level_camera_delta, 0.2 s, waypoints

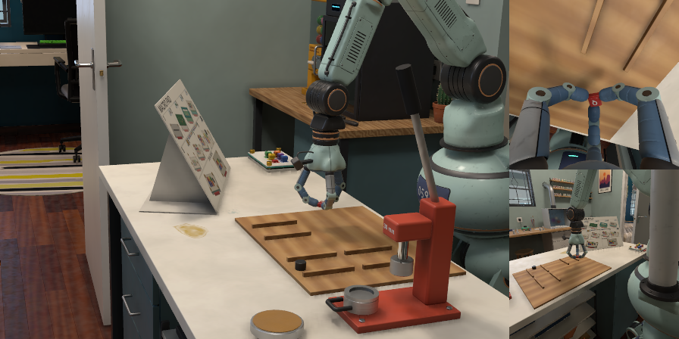R 168 533 1641, 0 100 -3, -21 3 98, 18, tips 0 -18 132, 15 8 132, -15 8 132. Base. Camera 590, 1 26 96, 100 -2 0

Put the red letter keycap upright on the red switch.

R489499563503468499486t500502499i497499498m503499498
